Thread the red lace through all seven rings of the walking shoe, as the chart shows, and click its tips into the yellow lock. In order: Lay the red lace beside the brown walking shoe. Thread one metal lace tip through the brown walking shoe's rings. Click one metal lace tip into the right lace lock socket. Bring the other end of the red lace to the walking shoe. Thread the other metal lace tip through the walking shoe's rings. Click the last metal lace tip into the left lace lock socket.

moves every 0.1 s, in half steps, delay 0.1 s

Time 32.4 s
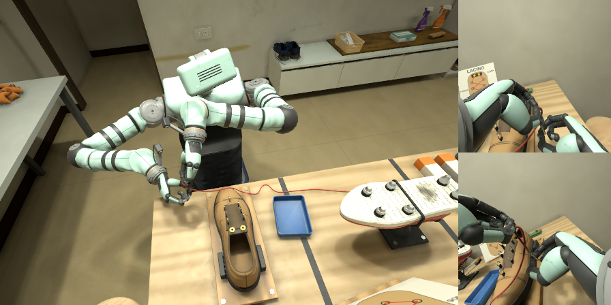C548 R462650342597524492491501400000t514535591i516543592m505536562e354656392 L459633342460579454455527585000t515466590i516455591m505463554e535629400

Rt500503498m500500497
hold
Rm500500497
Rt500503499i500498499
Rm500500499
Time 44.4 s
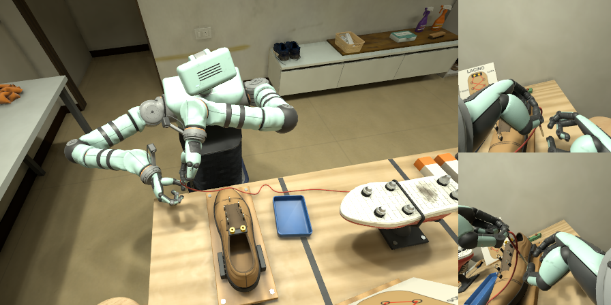C548 R457649342597521491491497400006t514526590i515553592m506536562e350655397 L459633342460579454455527585000t515466590i516455591m505463554e535629400

R518500503
R516500502
hold
hold
R501496502
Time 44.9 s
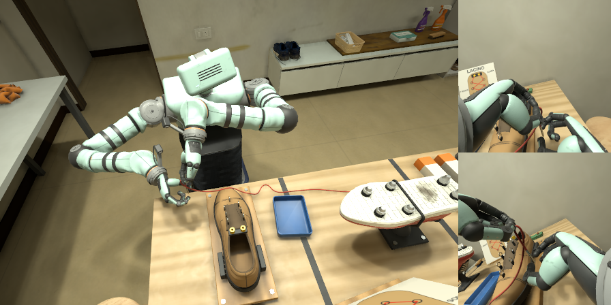C548 R462650342597522491491497400006t514526590i515553592m506536562e354658393 L459633342460579454455527585000t515466590i516455591m505462554e535629400

hold
hold
Ri500499499
Rt501504500i501495500
hold
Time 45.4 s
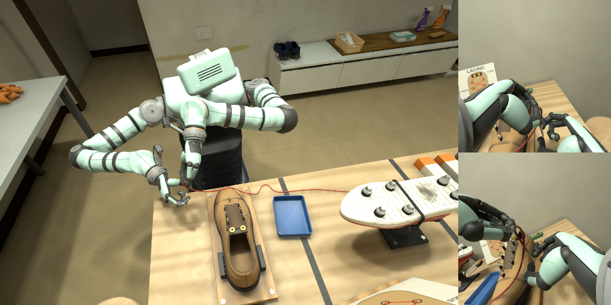C548 R462650342597522491491497400006t514526590i515553592m506536562e354659393 L459633342460579454455527585000t515466590i516455591m505462554e535629400

Ri500495500
Rt500503500i500495500
Ri501495500
Rt500503500i501495499
Rt500503500
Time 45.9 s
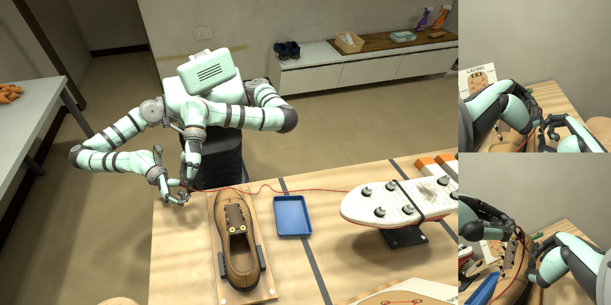C548 R462650342597522491491497400000t515531590i516545592m506536562e354659393 L459633342460579454455527585000t515466590i516455591m505462554e535629400

Rt500504500
Rt500504500i500499500
Rt500504500
Rt500501499i500498499m500500499
Rt500502498i500496498m500500497
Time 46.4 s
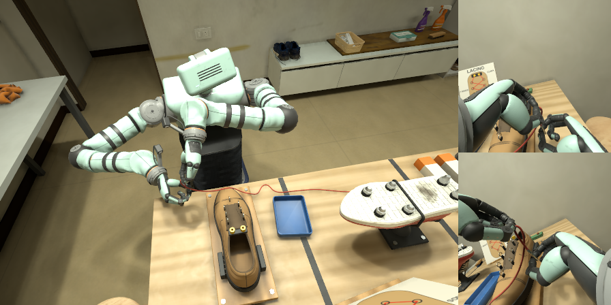C548 R462650342597522491491497400000t515534591i516543592m506536562e354659393 L459633342460579454455527585000t515466590i516455591m505463554e535629400

hold
Ri501496498m500500497
Rm500500497
hold
Ri500498499m500500498
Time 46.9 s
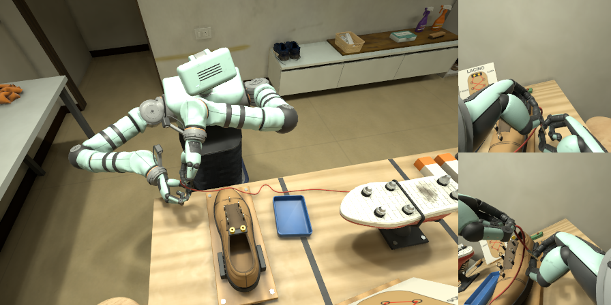C548 R462650342597522491491497400000t514533590i516542591m506537558e354659393 L459633342460579454455527585000t515466590i516455591m505463554e535629400

hold
Rt500502499
hold
Ri501499499
hold
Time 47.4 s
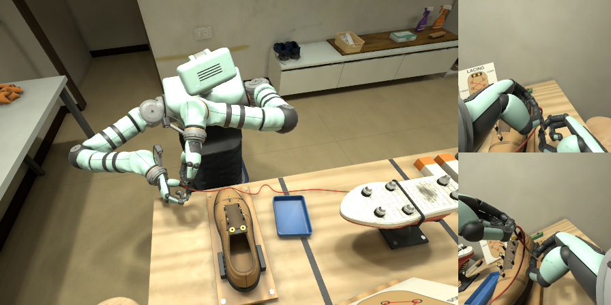C548 R462650342597522491491497400000t514533590i516542591m506537557e354659393 L459633342460579454455527585000t515466590i516455591m505462554e535629400

Rt501501499
Rm500500501
hold
Rt500502499
hold
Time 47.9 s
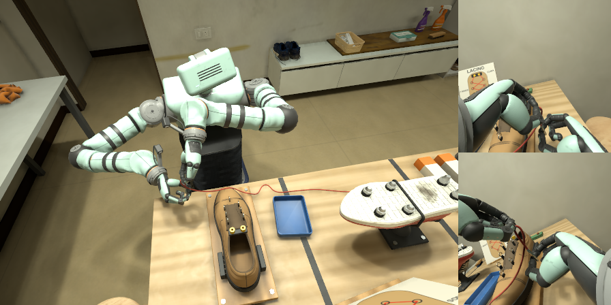C548 R462650342597522491491497400000t515533590i517542591m506537557e354659393 L459633342460579454455527585000t515466590i516455591m505463554e535629400

hold
hold
hold
hold
hold
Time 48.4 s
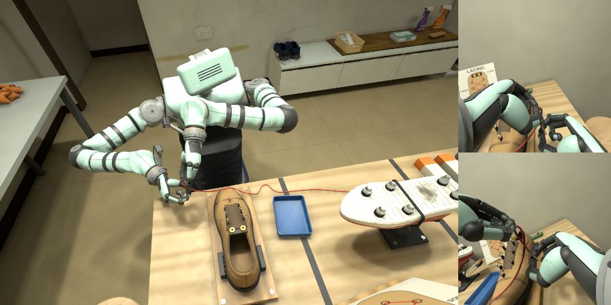C548 R462650342597522491491497400000t514533590i517542591m506537558e354659393 L459633342460579454455527585000t515466590i516455591m505462554e535629400

Rt500499500i499501500m500500501
Rt500495500i499507500m499500503
Rt500492501i499510501m499500505
Rt500493500i498509500
Rt500496500m500500502
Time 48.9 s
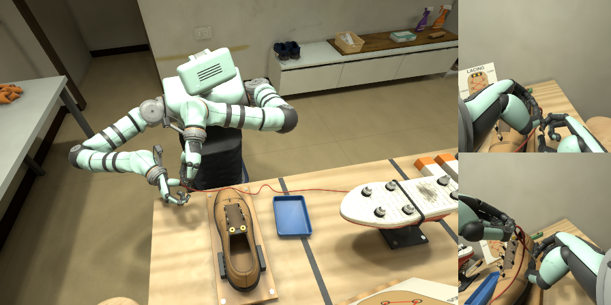C548 R462650342597522491491497400000t514529590i516548591m505536560e354659393 L459633342460579454455527585000t515466590i516455591m505463554e535629400

Rt500499500i499502500
hold
hold
hold
hold
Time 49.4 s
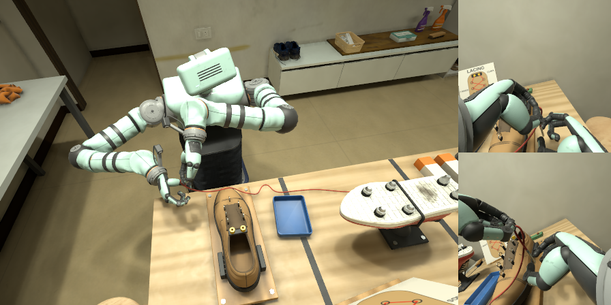C548 R462650342597522491491497400006t514526591i515553592m505536562e354659393 L459633342460579454455527585000t515466590i516455591m505462554e535629400

hold
R499496504
R488494505
R480492505
R476490504
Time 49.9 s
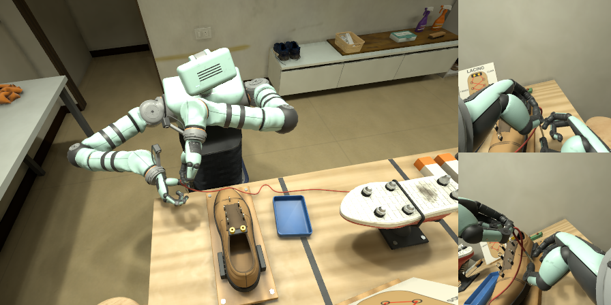C548 R460650342597522491491497400006t514526591i515553592m505536562e353658394 L459634342460579454455526585000t515466590i516455591m505462554e535629400

R476490504
R476490504
R478490505
hold
hold
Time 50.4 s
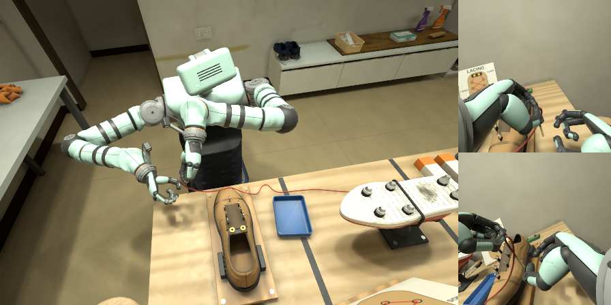C548 R454648343597522491491497400006t514526591i515553592m505536562e347652400 L459633342460579454455527585000t515466590i516455591m505462554e535629400

hold
hold
hold
R499496504
hold
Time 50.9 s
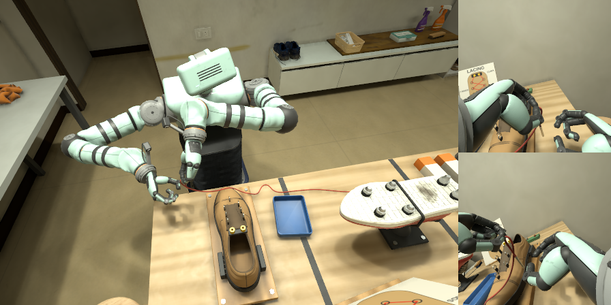C548 R454648343597522491491497400006t514526591i515553592m505536562e347652400 L459633342460579454455526585000t515466590i516455591m505462554e535629400

hold
hold
R520498503496502499500
R534500505494502499500
R530502504496500499500e525526473
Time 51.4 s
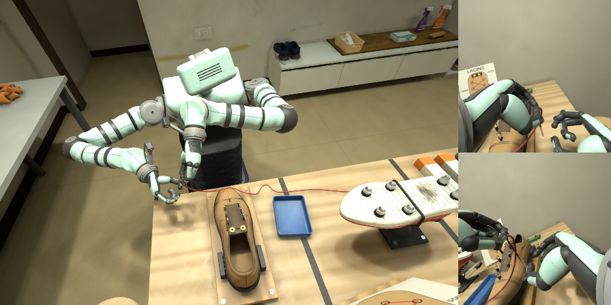C548 R456648343597521490491495401006t514526591i515553592m505536562e348654399 L459633343460579454455527585000t515466590i516455591m505462554e535629400

R522500504
R518498503
R516502502
R510500501
hold
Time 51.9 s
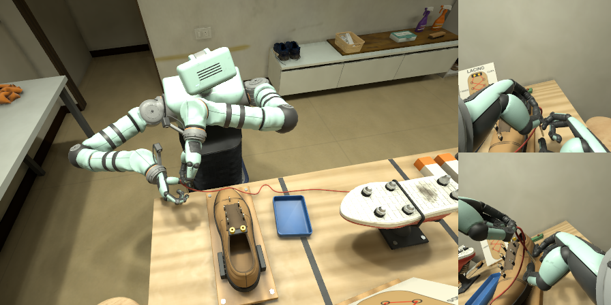C548 R462649343597521490491494401006t514526591i515553592m505536562e353659394 L459634342460579454455527585000t515466590i516455591m505462554e535629401

R501496502498500500500
R501496504
hold
R501496502
hold
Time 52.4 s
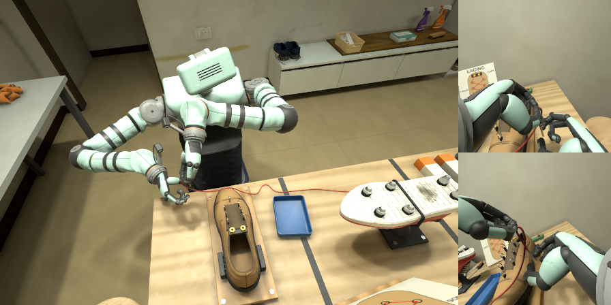C548 R462649343597521489491494401006t514526591i515553592m505536562e354659393 L459633342460579454455527585000t515466590i516455591m505462554e535629401

Rt500506500i500495500
hold
Ri500495500
Ri501495500
Rt500502500i501495500
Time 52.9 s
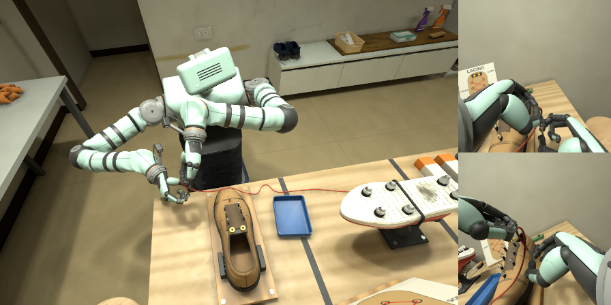C548 R462649343597521489491494401000t514531591i515549592m505536562e354659393 L459633342460579454455527585000t515466590i516455591m505462554e535629401

Rt500502500i501495500
Rt500499499i500499499
Rt500501498i500498498m500500499
Rt501502498i500498498m500500497
Rt501503499
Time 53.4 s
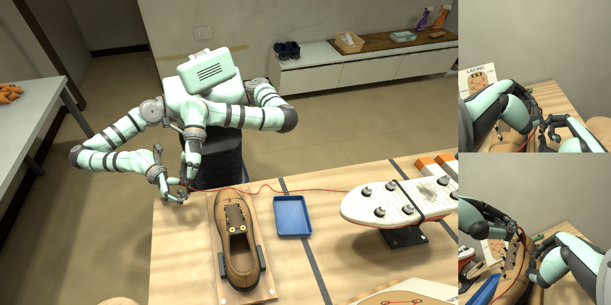C548 R462649343597521489491494401000t514532590i516545591m505536562e354659393 L459633342460579454455527585000t515466590i516455591m505462554e535629401

Rm500500497
Ri500498499m500500497
hold
Rm500500498
hold
Rm500501499
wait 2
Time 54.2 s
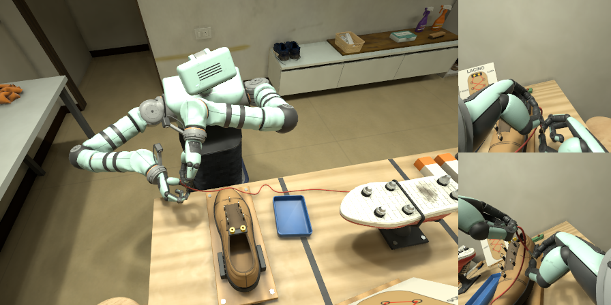C548 R462649343597521489491494401000t515533590i516544591m505537556e354659393 L459633342460579454455527585000t515466590i516455591m505462554e535629401

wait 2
R497496503t500501500i500499500
R495496503t500500499i500499500
Rt500499500i500501500
R500496502t500498500i500502500
Rt500497500i500503499
Rt500497500i499503500
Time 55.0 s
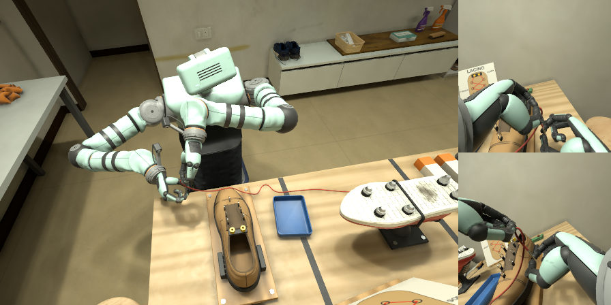C548 R461649343597521489491494401000t515531590i516546592m505537556e353659394 L459633342460579454455527585000t515466590i516455591m505462554e535629401

Rt500496500i499506500m500500502
Rm500501503
hold
Rm500500502
Ri500501500m500500502
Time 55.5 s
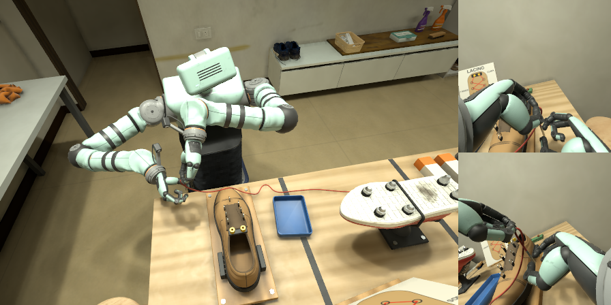C548 R461649343597521489491494401005t515527590i515552591m505538558e353659394 L459633342460579454455527585000t515466590i516455591m505462554e535629401

Rt500499501
hold
Rm500500501
hold
hold
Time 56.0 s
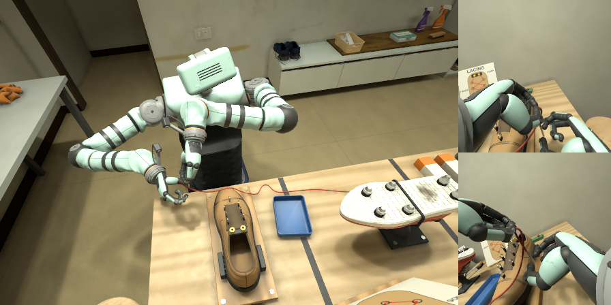C548 R461649343597521489491494401007t515526591i515553591m505538560e353659394 L459633342460579454455527585000t515466590i516455591m505462554e535629401

Rm500499501
hold
hold
Rm500500501
Rm500500501
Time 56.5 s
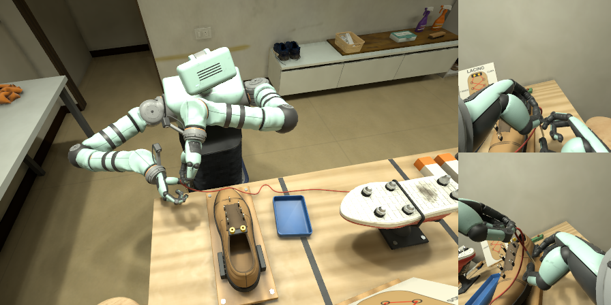C548 R461649343597521489491494401007t515526591i515553591m505537562e353659394 L459633342460579454455527585000t515466590i516455591m505463554e535629401

hold
hold
hold
hold
hold
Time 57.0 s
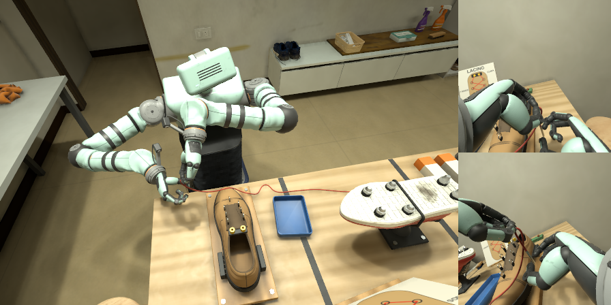C548 R461649343597521489491494401006t515526591i515553591m505537562e353659394 L459633342460579454455527585000t515466590i516455591m505462554e535629401

hold
hold
hold
hold
hold
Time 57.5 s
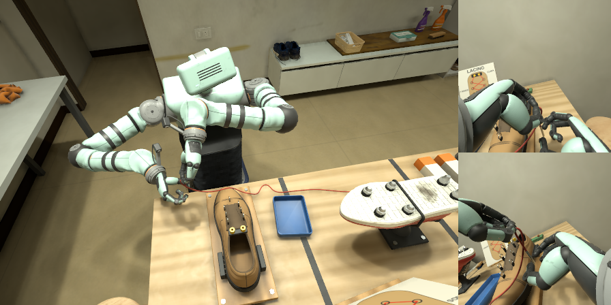C548 R461649343597521489491494401006t515526591i515553591m505537562e353659394 L459633342460579454455527585000t515466590i516455591m505462554e535629401

hold
hold
hold
hold
hold
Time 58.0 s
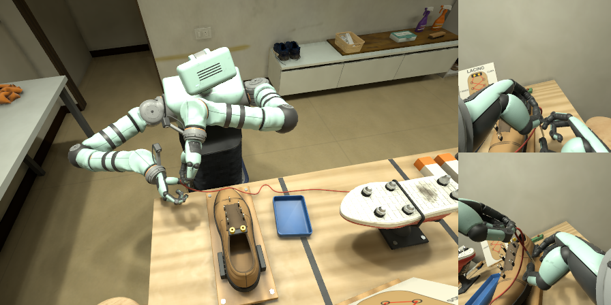C548 R461649343597521489491494401006t515526591i515553591m505537562e353659394 L459633342460579454455527585000t515466590i516455591m505463554e535629401

hold
hold
hold
hold
Rt500502500i500497500
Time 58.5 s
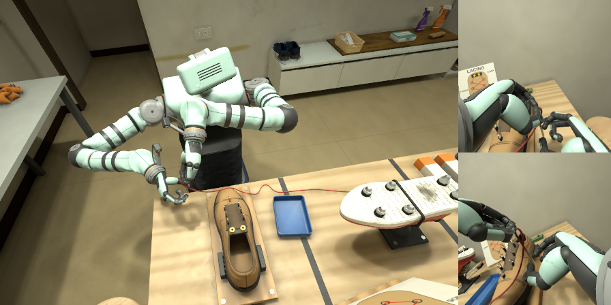C548 R461649343597521489491494401006t515526591i515553591m505537562e353659394 L459633342460579454455527585000t515466590i516455591m505463554e535629401

Rt500505500i500495500
hold
Ri501495500
Rt500502500i501495500
Rt500503500i501495500
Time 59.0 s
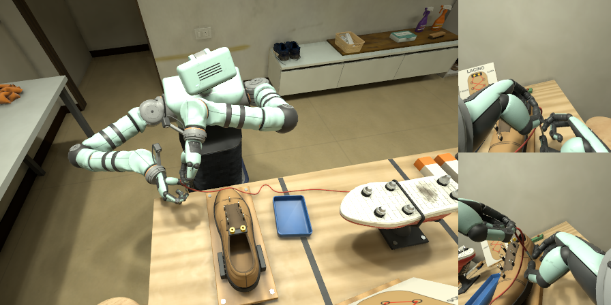C548 R461649343597521489491494401000t515530591i515548592m505537562e353659394 L459633342460579454455527585000t515466590i516455591m505462554e535629401

Rt500503500i500495500
Rt500500499i500499499
Rt500502498i500498498m500500499
Rm500500497
Rt501503498i501497498
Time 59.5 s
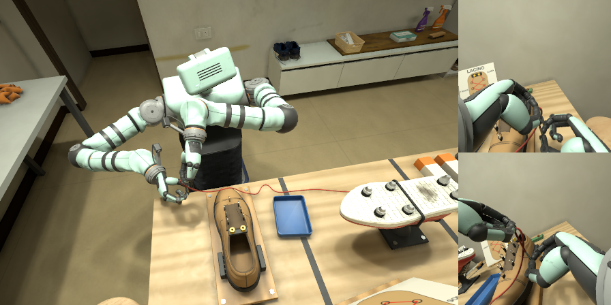C548 R461649343597521489491494401000t514531591i516544592m505537562e353659394 L459633342460579454455527585000t515466590i516455591m505462554e535629401

Rm500500497
Rm500500497
Ri500497499
Rm500500497
hold
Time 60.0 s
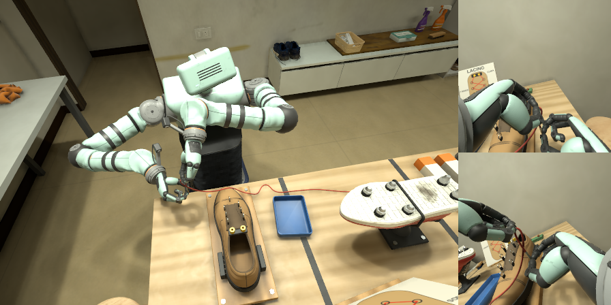C548 R461649343597521489491494401000t515532590i516544591m505537558e353659394 L459633342460579454455527585000t515466590i516455591m505463554e535629401

hold
hold
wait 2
R507494506499498510500 L511496507
R512492509501494519500 L520494511498502501500
R519488513501492529500 L531492516496504501500
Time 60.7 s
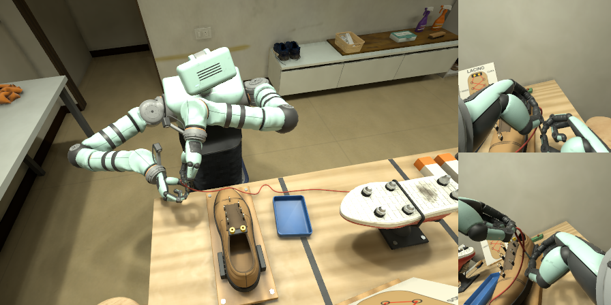C548 R461649343597524490491493401000t515532590i516544591m506537556e353657394 L460634343460579454455527585000t515466590i516455591m505462554e536629401

R525488515501490537500 L539494518494506500500
R529486516501488544500 L546496520494506500500
R531484516500488548500 L550496521494508499500
R533484515499488551500 L553498520494508499500
R536486513501486552500 L556502516494506500500
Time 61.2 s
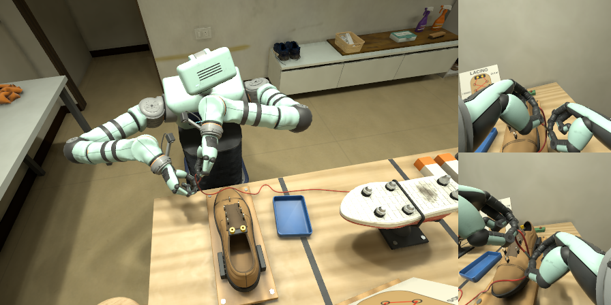C548 R467648346583556499503493400000t515532590i516544591m506537556e361644387 L470633347457576452460531586000t515466590i516455591m505462554e549631404

R537490509502486550500 L555504512494506500500
R540492506500488549500 L555508510494508500500
R541492502500488549500 L556512508494508500500
R542494498502488550500 L555514504494506500500
R543496494500488549500 L554518499492506500500
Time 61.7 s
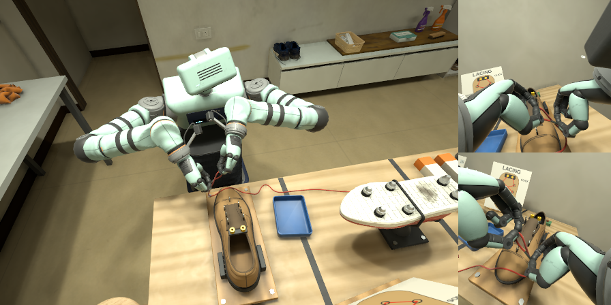C548 R477647348546588508518500402000t515532590i516544591m506537556e382632378 L486635350453573450466537586000t515466590i516455591m505463554e565639411

R545498493500486549500 L554522497492508500500
R548500490500486549500 L553524493494508500500
R546502489498488547500 L551524493494506500500
R537504491498492541500 L541518492494506499500
R529502493498494531500 L531514493496504499500
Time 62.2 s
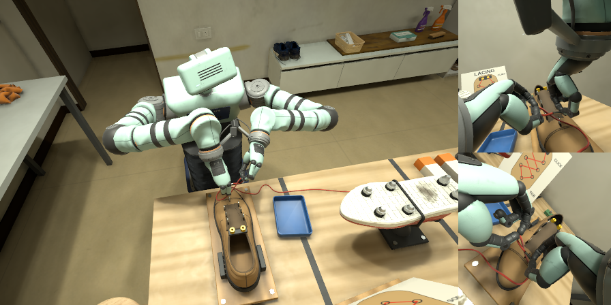C548 R487648346503599513528511405000t515532590i516544591m506537556e411621377 L499641348450570449471542586000t515466590i516455591m505463554e578648422

R518500494499494520500 L519508497496502499500
R511500497499496512500 L511506499498502500500
R504500499499498506500
hold
hold
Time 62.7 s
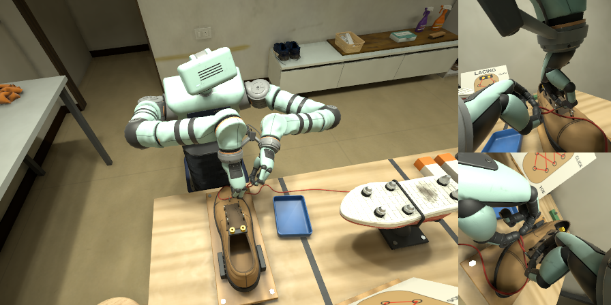C548 R493649344479597512530518406000t515532590i516544591m506537556e424619379 L506645346448568448474545585000t515466590i516455591m505462554e582651427

hold
hold
hold
R496498501 L496496501
R494498500 L494496500
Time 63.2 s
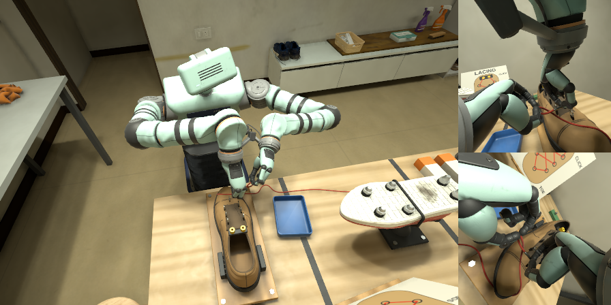C548 R493649343479597512530518406000t515532590i516544592m506537556e424619379 L506645346449568448474545585000t515466590i516455591m505462554e582651427

hold
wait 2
Lt500498499
Lt500503500i500497500m500500502
Lt500508501i499491500m500501506
Lt500511502i499489501m500501504
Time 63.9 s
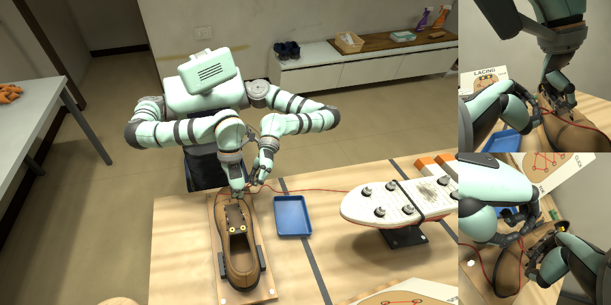C548 R492649343479597512530518406000t515532590i516544592m506537556e424619379 L506645346449568448474545585000t515467590i516454591m506463555e582651426

hold
Lt499505500m500500504
hold
Lt500500499
hold
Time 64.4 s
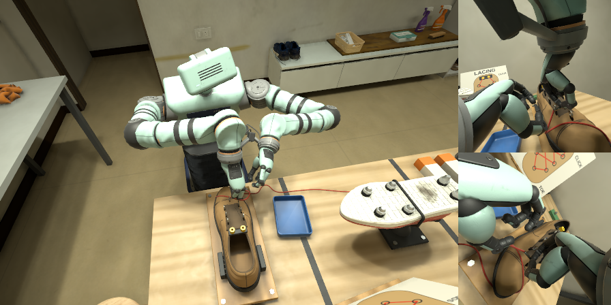C548 R492649343479597512530518406000t515532590i516544592m506537556e424619379 L506645346449568448474545585011t514477591i515444592m506464562e582651426

hold
L499494504
L504486509
L499488510
L483504502
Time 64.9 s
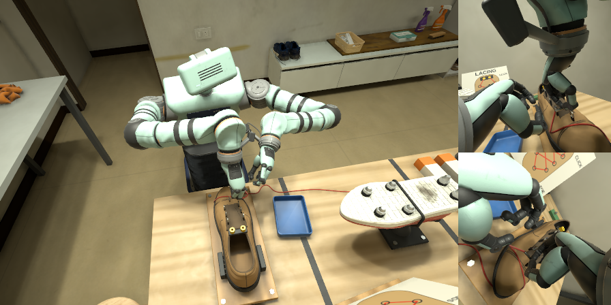C548 R493649343479597512530518406000t515532590i516544592m506537556e424619379 L507644347449568448474545585010t515477590i515444592m506463562e582651427

L471516493
L468520488
L475516492
L486506498498502500500
L495498503
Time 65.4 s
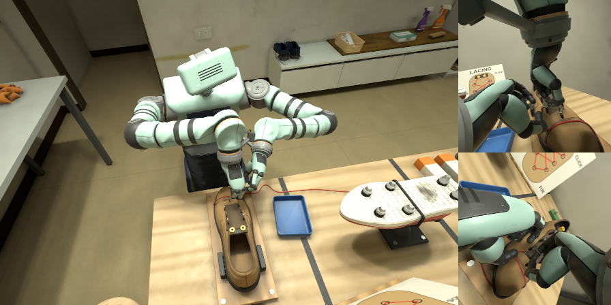C548 R492649343479597512530518406000t515532590i516544592m506537556e424620379 L501648345449568448474545585010t515477590i515444592m506463562e578654422

hold
hold
hold
L492498500500498500500t500495500i500505500
L486498498500496500500
L482498497500496498500i500505500
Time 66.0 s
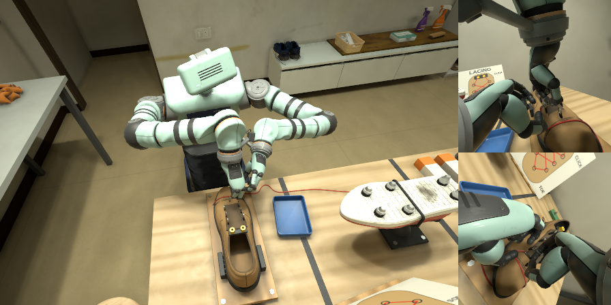C548 R492649343479597512530518406000t515532590i516544592m506537556e424619379 L500649345449568448474546585009t515476590i515445592m506463562e578654422

L482498497500496498500i501505500
Li501505500
Lt500499500i501505500
Lt500498500i500505499
L498496501t500497500i500505499
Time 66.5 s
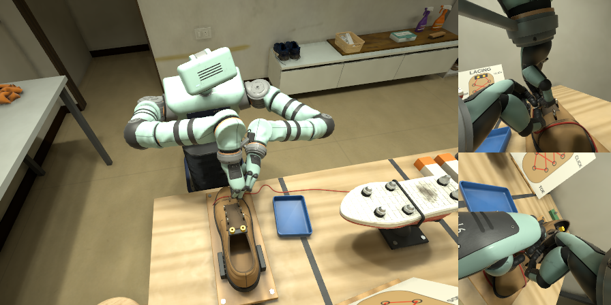C548 R492649343479597512530518406000t515532590i516544592m506537556e424619379 L497649344450569447472545585000t515471590i516453592m506463562e575655419

Lt500496500
Lt500496500i500500501
Lt500498499i500502499
Lt501497498i501504498m500500497
hold
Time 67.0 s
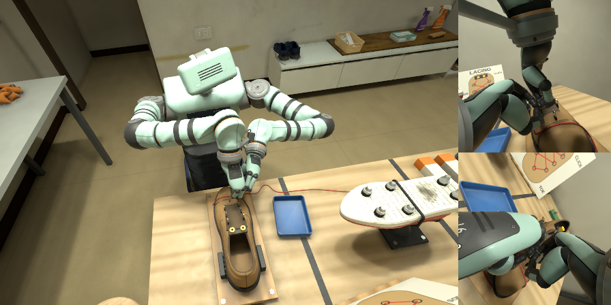C548 R492649343479597512530518406000t515532590i516544592m506537556e424619379 L497649344450569447472545585000t514468591i516456592m506463562e575655419

hold
Lm500500497
Rt500502499i500499499
Rt500501500i500500501 Lm500500497
Rt500499500i500501500
